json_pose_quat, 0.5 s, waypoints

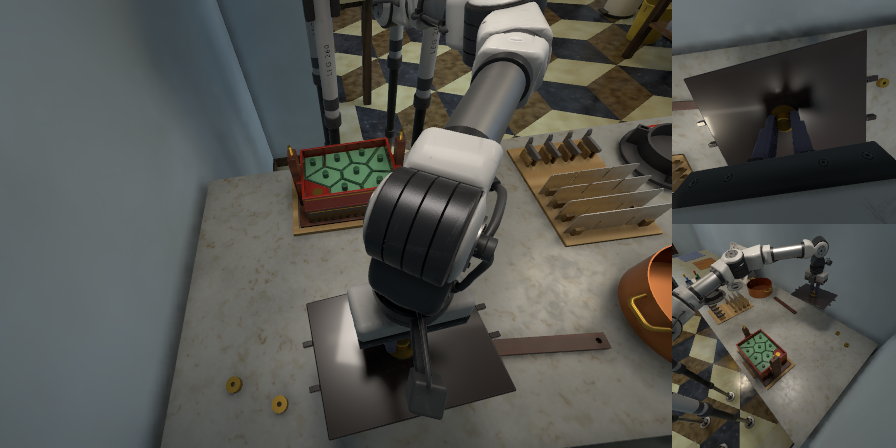R 896 -224 230, 10 -1 -99, -2 -100 1, 19. Base. Camera 973 -288 623, -56 5 -83, 23 97 -9
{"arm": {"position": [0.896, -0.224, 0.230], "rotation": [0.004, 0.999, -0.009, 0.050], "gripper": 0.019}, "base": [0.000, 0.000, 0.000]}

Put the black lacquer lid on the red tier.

{"arm": {"position": [0.896, -0.222, 0.231], "rotation": [0.006, 0.999, -0.008, 0.050], "gripper": 0.000}, "base": [0.000, 0.000, 0.067]}
